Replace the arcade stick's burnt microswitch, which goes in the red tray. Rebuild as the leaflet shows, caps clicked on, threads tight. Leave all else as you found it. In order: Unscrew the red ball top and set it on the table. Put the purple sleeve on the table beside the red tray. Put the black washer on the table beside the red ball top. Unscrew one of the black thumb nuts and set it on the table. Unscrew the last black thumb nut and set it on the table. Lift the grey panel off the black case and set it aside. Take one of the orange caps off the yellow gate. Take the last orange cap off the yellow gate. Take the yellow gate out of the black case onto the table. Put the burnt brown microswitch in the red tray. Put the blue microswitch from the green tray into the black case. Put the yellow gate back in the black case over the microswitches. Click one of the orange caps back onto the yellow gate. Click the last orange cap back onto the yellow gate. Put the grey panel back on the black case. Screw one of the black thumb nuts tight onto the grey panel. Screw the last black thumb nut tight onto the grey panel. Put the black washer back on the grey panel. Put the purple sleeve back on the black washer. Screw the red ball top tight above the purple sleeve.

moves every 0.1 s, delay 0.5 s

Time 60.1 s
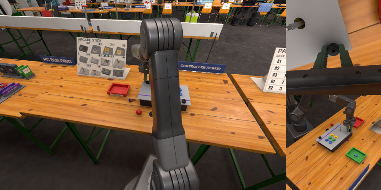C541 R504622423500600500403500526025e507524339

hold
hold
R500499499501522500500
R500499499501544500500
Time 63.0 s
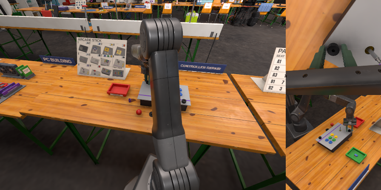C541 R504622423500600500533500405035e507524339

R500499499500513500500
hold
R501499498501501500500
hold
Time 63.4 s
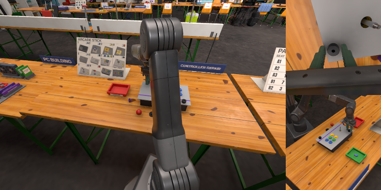C541 R504622423500600500456500410035e507524339

R501500499500500500500
hold
hold
R501499499500478500500
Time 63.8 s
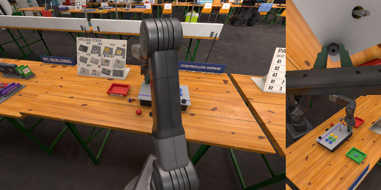C541 R504622423500600500446500416024e507524339

R501499499500455500500
R500499499500448500500
R500499499500448500500
R501499499500447500500
R501499499500447500500
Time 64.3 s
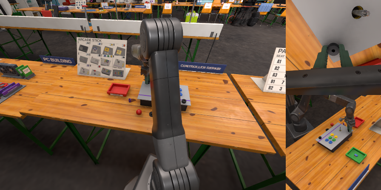C541 R504622423500600500457500410024e507524339

R501499498500447500500
R501499498500447500500
R501499498500448500500
R501499498500448500500
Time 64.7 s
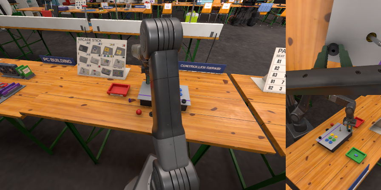C541 R504622423500600500535500406023e507524339

R501499498500447500500
R501499498500447500500
R501499498500447500500
R501499498500447500500
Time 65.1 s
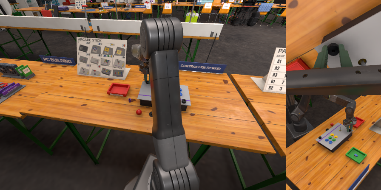C541 R504622423500600500591500460023e508524339

R501499498500448500500
R501499498500448500500
R501499498500447500500
R501499498500447500500
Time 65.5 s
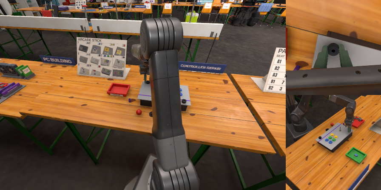C541 R504622423500600500593500538023e508524339

R501499499501447500500
R501499499501447500500
R501499499500448500500
R501499499500448500500
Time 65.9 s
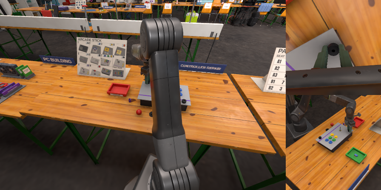C541 R504622423500600500537500593023e508524339

R501499499501447500500
R501499499501447500500
R501499499500447500500
R501499499501451500514
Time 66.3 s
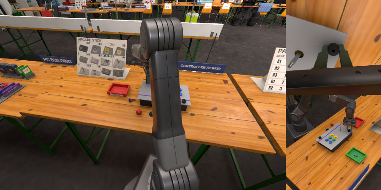C541 R504622423500600500460500591023e508524339

R501499499501468500512
R501499499500486500500
hold
hold
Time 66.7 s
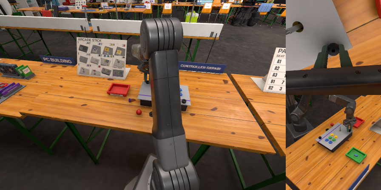C541 R504622423500600500406500534023e508524339

hold
hold
R500499499500523500500
R500499499500545500500
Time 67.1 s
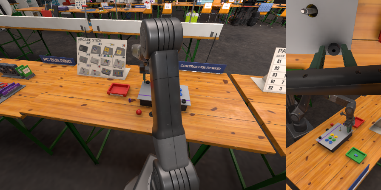C541 R504622423500600500400500505035e508524339

R500500498500552500500
R501500498500553500500
R501499499500554500500
R500498499500554500500
R500499499500553500500
R500499499500553500500
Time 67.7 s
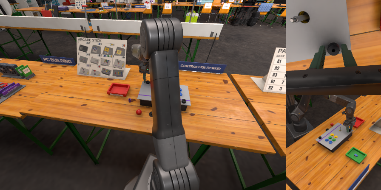C541 R504622423500600500411500546035e508524339

R501499499500553500500
R501499498500553500500
R501499498500553500500
R500499499500553500500
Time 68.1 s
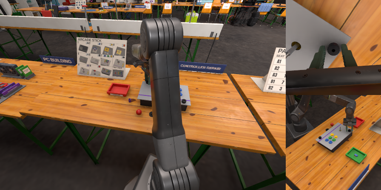C541 R504622423500600500473500596035e508524339

R500499499500553500500
R500499499500554500500
R501499498500554500500
R501499498500553500500
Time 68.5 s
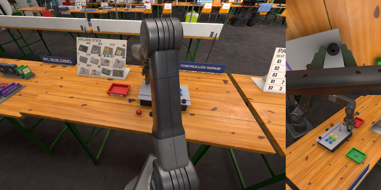C541 R504622423500600500551500586035e508524339

R500499499500553500500
R500499499500553500500
R500499499500553501500
R501499499500553501500
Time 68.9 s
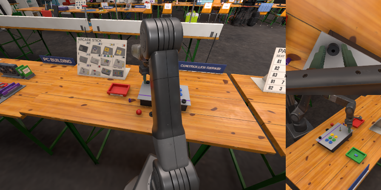C541 R504622423500600500598500522035e507524339

R501499499500553500500
R500499499500554500500
R500499498501554500500
R501499498501550500480
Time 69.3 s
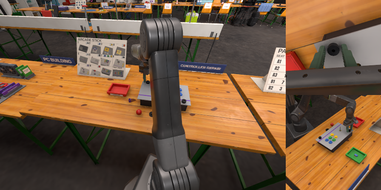C541 R504622423500600500583500445035e507524339

R500499499500532500500
R500499499500513500500
R500499499500504500500
R501499498
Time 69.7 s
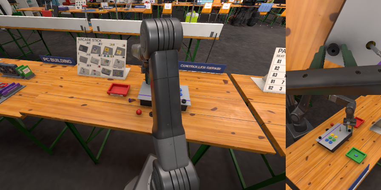C541 R504622423500600500517500401035e508524339

hold
hold
hold
hold
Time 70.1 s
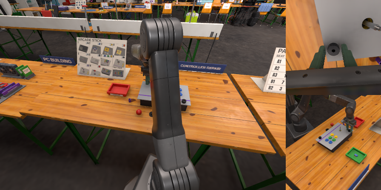C541 R504622423500600500477500403025e507524339

R500499499500478500500
R500499499500457500500
R500499499500451500500
R500499499500450500500
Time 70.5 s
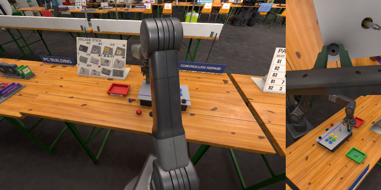C541 R504622423500600500476500403023e507524339

R501499498500450500500
R501499498500450500500
R501499498500450500500
R501499498500450500500
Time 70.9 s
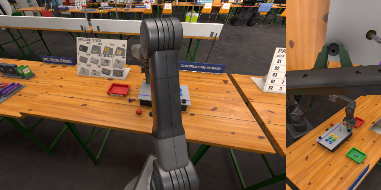C541 R504622423500600500526500404023e507524339

R501499498500450500500
R501499498500450500500
R501499498500450500500
R501499498500449500500
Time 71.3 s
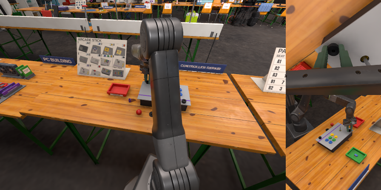C541 R504622423500600500586500449023e508524339

R501499498500449500500
R501499498500450500500
R501499498500450500500
R501499498500450500500
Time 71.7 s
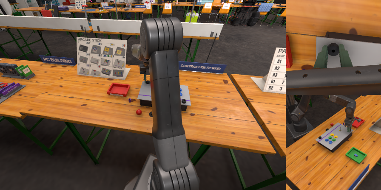C541 R504622423500600500598500522023e508524339

R501499498500450500500
R501499498500450500500
R501499499500450500500
R501499499500450500500
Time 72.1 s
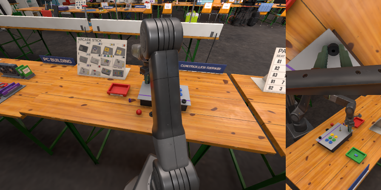C541 R504622423500600500555500584023e508524339

R501499499501450500500
R501499499501450500500
R501499499500450500500
R501499499500453500500
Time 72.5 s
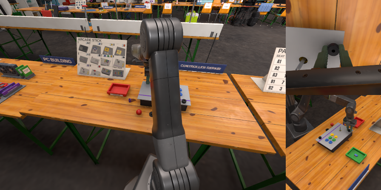C541 R504622423500600500482500598023e507524339

R501497499500471500500
R501495499500490500500
hold
hold
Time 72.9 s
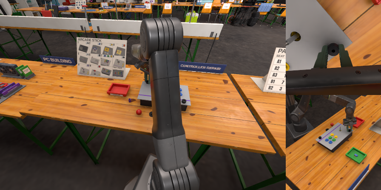C541 R504622423500600500419500559023e508524339

hold
R499489500
R497480502501503500500
R491483507501515500500
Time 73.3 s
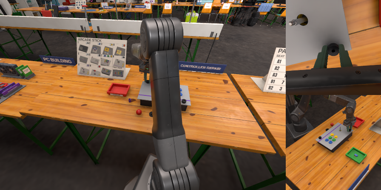C541 R504621423500600500407500536023e508524339

R485491512500528500500
R480497518500537500500
R477499521500542500500
R477501521500544500500
R479504519500544500500
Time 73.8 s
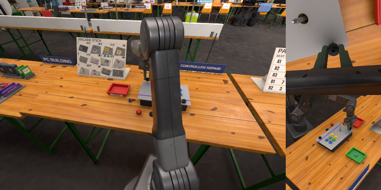C541 R502615425500600500411500545023e507523338

R483509515500537501500
R486515512501528501500
R490522509501516500500
R494527505
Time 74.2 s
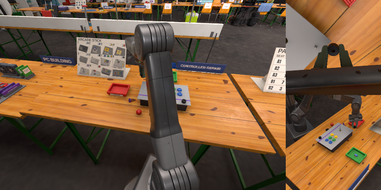C541 R492615434500600500453500588023e502529345

R497528502
R499526499
R500519499
R501513499
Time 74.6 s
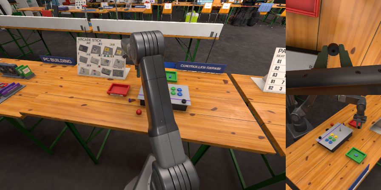C541 R486622440500600500494500600023e498536352

R501511499
R500509499500500500515
R500505499
hold
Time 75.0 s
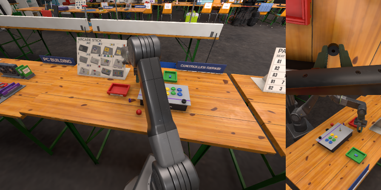C541 R485633440500600500494500600023e497540355

hold
hold
hold
hold
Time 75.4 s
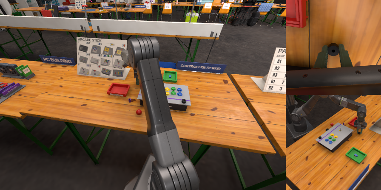C541 R485638440500600500494500600023e496541356

hold
R500488498
R501475498
R502463498
R504459496500502500500
R509461490500512500500
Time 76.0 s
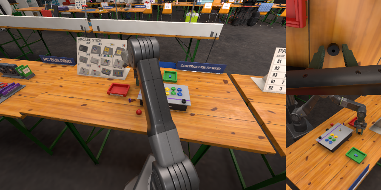C541 R485638440500600500494500600038e496541356

R516467485500524500500
R521476480500536500500
R524484478500543500500
R526489475500546500500
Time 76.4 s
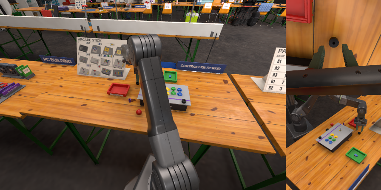C541 R486624440500600500495500600038e498536352

R527491474500547500500
R528491473500547500500
R528492473500547500500
R528493473500547500500
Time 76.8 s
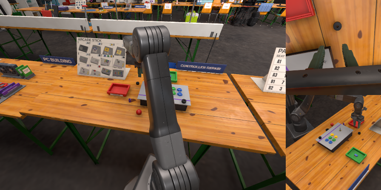C541 R494613432500600500544500590038e503528344

R528493473500546500500
R529494473500546500500
R528496473500547501500
R528497474500547501500
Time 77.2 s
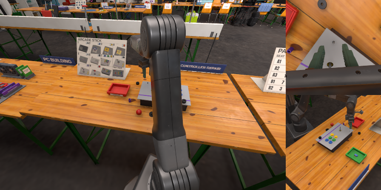C541 R506610421500600501592500539038e509520333

R528498473499547500500
R528499473499547500500
R528499474500547500500
R528499474500546500500
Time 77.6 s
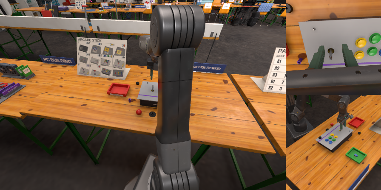C541 R518608410500600501595501469038e515514324

R528499473500546500500
R528499473500547500500
R528499474499547500500
R528499474499547500500
